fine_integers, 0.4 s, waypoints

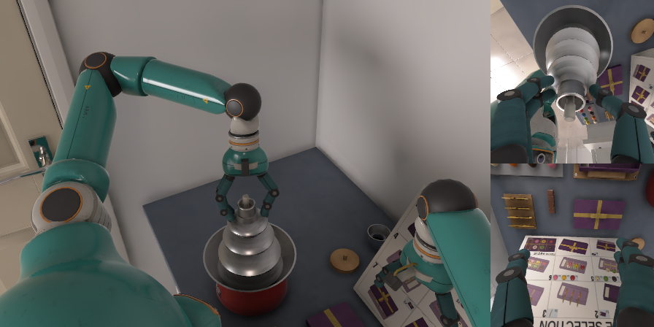R 493 -119 246, 0 0 -100, 0 100 0, 126, tips 0 -75 146, 12 74 147, -12 74 147. L 371 227 252, -12 -19 -97, 87 -48 -1, 52, tips 0 35 145, 12 -35 146, -12 -34 147. Base. Camera 48 -389 924, 37 70 -62, 86 -50 -5
49251,-11950,24620,-5,31395,-1,12610,0,-7489,14559,1152,7364,14674,-1151,7364,14674,37081,22700,25233,25996,15336,-3037,5237,0,3487,14519,1151,-3482,14631,-1151,-3438,14666,0,0,0

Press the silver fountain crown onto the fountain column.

49260,-11960,24617,-1,31395,-1,12610,0,-7487,14559,1152,7360,14675,-1151,7360,14675,37085,22705,26043,25995,15337,-3036,6141,0,4011,14523,1152,-3902,14630,-1152,-3908,14663,-10,10,0
